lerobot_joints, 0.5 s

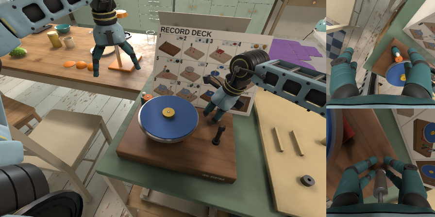R joints 99 5 -103 65 -73 71 -107, 544 52 67, 6 20 -98, 96 -28 0, 12, tips 19 -14 130, 19 14 130, -19 18 131, -19 -19 131. L joints 128 65 -111 90 -75 104 -21, 469 381 211, 0 0 -100, 71 -71 0, 112, tips 19 66 131, 19 -66 131, -19 -66 131, -19 66 131. Torso joints 648. Base. Camera 126 38 490, 62 31 -72, 45 -89 0
{"right_j1.pos": 99.4, "right_j2.pos": 5.3, "right_j3.pos": -103.4, "right_j4.pos": 64.8, "right_j5.pos": -72.8, "right_j6.pos": 71.3, "right_j7.pos": -107.0, "right_grip.pos": 11, "right_thumb_x.pos": 18.8, "right_thumb_y.pos": -14.3, "right_thumb_z.pos": 130.2, "right_index_x.pos": 18.6, "right_index_y.pos": 13.8, "right_index_z.pos": 130.2, "right_middle_x.pos": -18.6, "right_middle_y.pos": 18.0, "right_middle_z.pos": 131.1, "right_ring_x.pos": -18.6, "right_ring_y.pos": -18.5, "right_ring_z.pos": 131.0, "left_j1.pos": 127.9, "left_j2.pos": 65.0, "left_j3.pos": -111.1, "left_j4.pos": 90.1, "left_j5.pos": -74.6, "left_j6.pos": 103.7, "left_j7.pos": -21.2, "left_grip.pos": 100, "left_thumb_x.pos": 18.6, "left_thumb_y.pos": 65.9, "left_thumb_z.pos": 130.8, "left_index_x.pos": 18.6, "left_index_y.pos": -66.2, "left_index_z.pos": 131.0, "left_middle_x.pos": -18.6, "left_middle_y.pos": -65.7, "left_middle_z.pos": 131.1, "left_ring_x.pos": -18.6, "left_ring_y.pos": 65.9, "left_ring_z.pos": 131.0, "t1.pos": 648.3, "forward.pos": 0.0, "left.pos": 0.0, "turn_left.pos": 0.0}

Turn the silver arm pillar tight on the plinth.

{"right_j1.pos": 103.6, "right_j2.pos": 4.0, "right_j3.pos": -108.9, "right_j4.pos": 68.0, "right_j5.pos": -76.2, "right_j6.pos": 68.6, "right_j7.pos": -60.9, "right_grip.pos": 13, "right_thumb_x.pos": 18.8, "right_thumb_y.pos": -15.3, "right_thumb_z.pos": 131.2, "right_index_x.pos": 18.6, "right_index_y.pos": 15.8, "right_index_z.pos": 131.2, "right_middle_x.pos": -18.6, "right_middle_y.pos": 14.0, "right_middle_z.pos": 131.2, "right_ring_x.pos": -18.6, "right_ring_y.pos": -13.6, "right_ring_z.pos": 130.6, "left_j1.pos": 127.9, "left_j2.pos": 64.9, "left_j3.pos": -111.1, "left_j4.pos": 90.0, "left_j5.pos": -74.6, "left_j6.pos": 103.7, "left_j7.pos": -21.2, "left_grip.pos": 100, "left_thumb_x.pos": 18.6, "left_thumb_y.pos": 65.8, "left_thumb_z.pos": 130.8, "left_index_x.pos": 18.6, "left_index_y.pos": -66.5, "left_index_z.pos": 131.0, "left_middle_x.pos": -18.6, "left_middle_y.pos": -65.3, "left_middle_z.pos": 131.1, "left_ring_x.pos": -18.6, "left_ring_y.pos": 65.9, "left_ring_z.pos": 131.0, "t1.pos": 648.3, "forward.pos": 0.0, "left.pos": -0.1, "turn_left.pos": 0.0}
